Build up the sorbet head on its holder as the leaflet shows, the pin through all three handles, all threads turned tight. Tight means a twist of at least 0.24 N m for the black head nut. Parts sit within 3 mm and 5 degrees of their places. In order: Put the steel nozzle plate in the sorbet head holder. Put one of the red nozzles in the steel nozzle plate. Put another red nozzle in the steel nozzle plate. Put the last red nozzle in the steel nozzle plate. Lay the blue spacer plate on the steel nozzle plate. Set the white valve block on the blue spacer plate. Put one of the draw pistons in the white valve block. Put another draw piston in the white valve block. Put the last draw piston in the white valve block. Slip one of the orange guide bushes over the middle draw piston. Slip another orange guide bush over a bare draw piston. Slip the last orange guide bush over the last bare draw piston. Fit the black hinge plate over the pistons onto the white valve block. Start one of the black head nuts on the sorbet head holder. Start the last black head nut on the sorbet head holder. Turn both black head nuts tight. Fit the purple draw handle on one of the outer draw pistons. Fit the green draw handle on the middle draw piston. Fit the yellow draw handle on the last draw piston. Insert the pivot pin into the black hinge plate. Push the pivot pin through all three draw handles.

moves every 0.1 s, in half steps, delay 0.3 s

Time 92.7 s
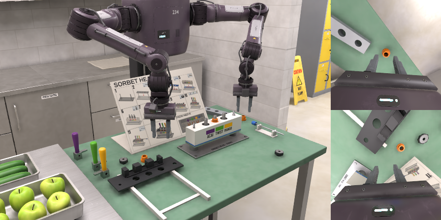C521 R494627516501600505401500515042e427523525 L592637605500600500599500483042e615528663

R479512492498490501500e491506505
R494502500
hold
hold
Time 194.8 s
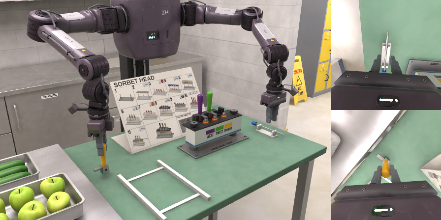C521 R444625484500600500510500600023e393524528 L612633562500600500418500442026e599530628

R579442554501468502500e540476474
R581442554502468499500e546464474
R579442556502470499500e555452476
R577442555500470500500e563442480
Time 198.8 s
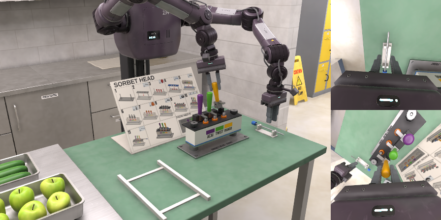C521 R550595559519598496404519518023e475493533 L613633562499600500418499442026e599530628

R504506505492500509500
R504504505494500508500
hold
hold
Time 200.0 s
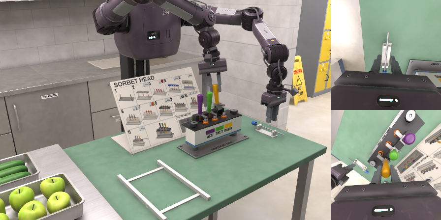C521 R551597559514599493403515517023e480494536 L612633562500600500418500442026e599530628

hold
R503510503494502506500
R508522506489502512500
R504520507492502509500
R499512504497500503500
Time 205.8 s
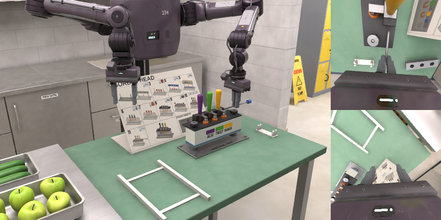C521 R463591511500600500402500518060e394504530 L575620574500600500442500582005e601517635

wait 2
L492498496
L484498490
L482498489
L479498488
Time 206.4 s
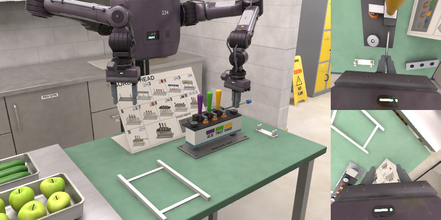C521 R463591511500600500402500518060e394504530 L575620574500600500442500582005e601517635

L472498484
L466498480
L463498478
L466498480
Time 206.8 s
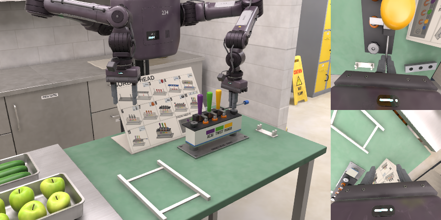C521 R463591511500600500402500518060e394504530 L571620570500600500442500582005e600517631

L480498490
hold
hold
L501498504
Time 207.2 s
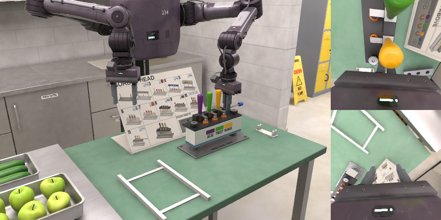C521 R463591511500600500402500518060e394504530 L563620565500600500442500582005e597518623

hold
hold
L501498502
hold
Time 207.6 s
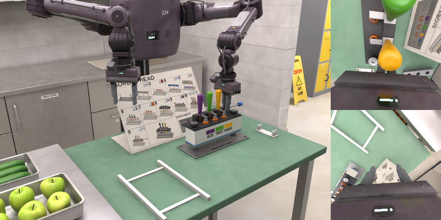C521 R463591511500600500402500518060e394504530 L563620565500600500442500582005e597518623

R501498504
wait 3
L501500502500500500510
L501500502500500500508
hold
L501498504
hold
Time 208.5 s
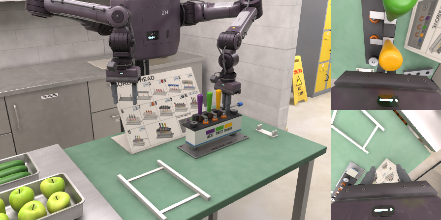C521 R463591511500600500402500518060e394504530 L563620565500600500442500582005e597518622

hold
L501486502
L501464502
L513452513498500501494
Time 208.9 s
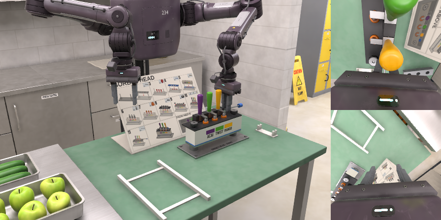C521 R463591511500600500402500518060e394504530 L563620565500600500442500582015e597518622

L537454530
L564468547500500500500e518478561
L580488558
L580510558
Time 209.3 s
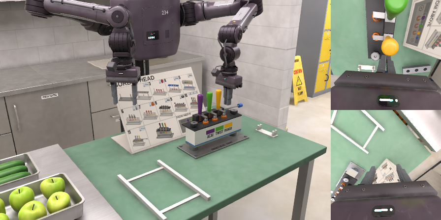C521 R463591511500600500402500518060e394504530 L566612566500600500442500582003e598515625

L574530552
L552542538
L523544518
L499534503
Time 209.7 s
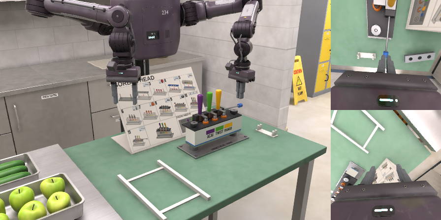C521 R463591511500600500402500518060e394504530 L582611578500600499442500582003e602513642

L485514492
L475502487
L469498483
L463498478
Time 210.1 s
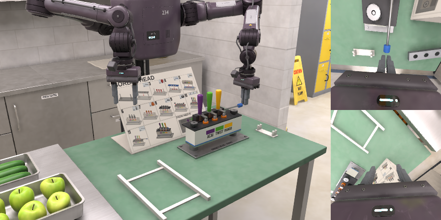C521 R463591511500600500402500518060e394504530 L587620581500600500442500582003e603517646

L460498475
L458500474
L458498474
L458498476e484496452
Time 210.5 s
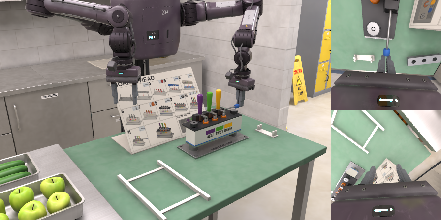C521 R463591511500600500402500518060e394504530 L580620577500600500442500582003e602517640

L460500475
L465498478
L472498484
L480498490
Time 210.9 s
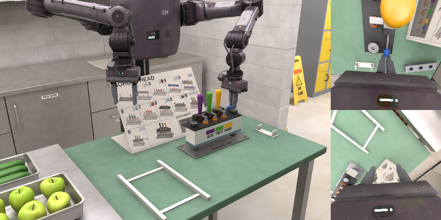C521 R463591511500600500402500518060e394504530 L571620570500600500442500582003e600517631

L485500492
L490500495
hold
R499498503
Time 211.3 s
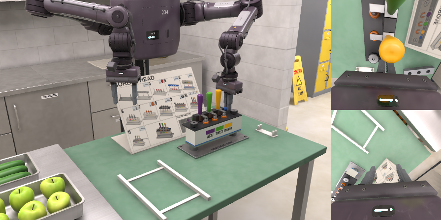C521 R463591511500600500402500518060e394504530 L565620566500600500442500582003e598518625

hold
hold
L513496513
L530490528500500500540
L541474548500500500540
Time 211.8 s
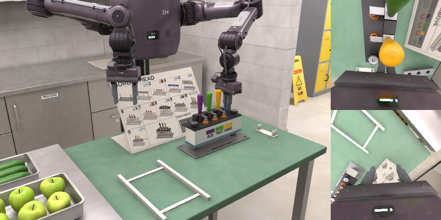C521 R463591511500600500402500518060e394504530 L564620566500600500442500582003e597518623

L541458560500500500540
L536444566500500500540
L529438564500500500539
L524440560
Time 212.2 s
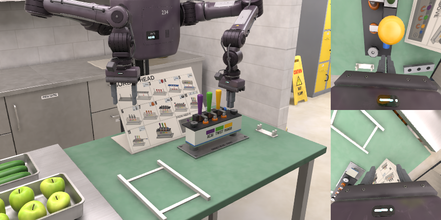C521 R463591510500600500402500518060e394504530 L570617571500600500442500582006e600516631

L522444556e498472566
L519456544e495472550
L512470530e496484533
L505484515
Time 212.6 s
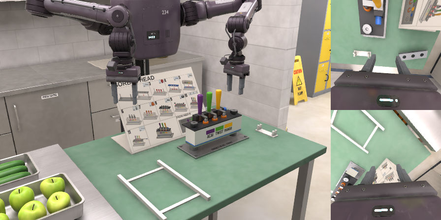C521 R463591511500600500402500518060e394504530 L576604585500600499442500582059e603512650

hold
hold
hold
hold
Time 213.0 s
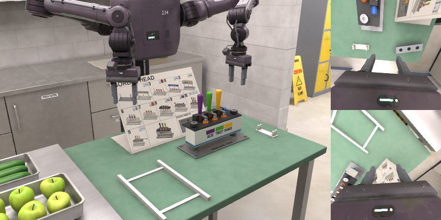C521 R463591511500600500402500518060e394504530 L579598591500600500442500582059e602508659

hold
hold
hold
hold
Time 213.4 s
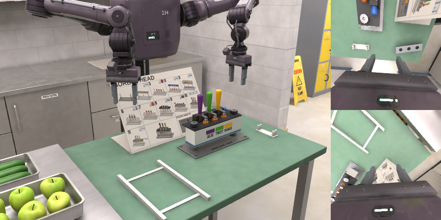C521 R463591511500600500402500518060e394504530 L579597591500600500442500582059e602508658

hold
hold
hold
hold
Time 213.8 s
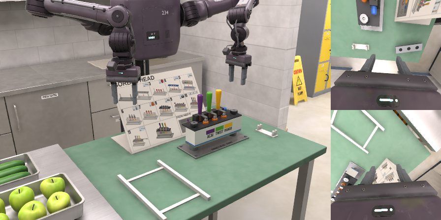C521 R463591511500600500402500518060e394504530 L579597591500600500442500582059e602508658

hold
hold
hold
hold
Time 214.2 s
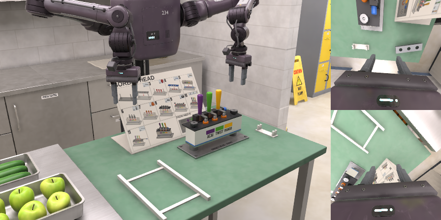C521 R463591511500600500402500518060e394504530 L579597591500600500442500582059e602508658

done
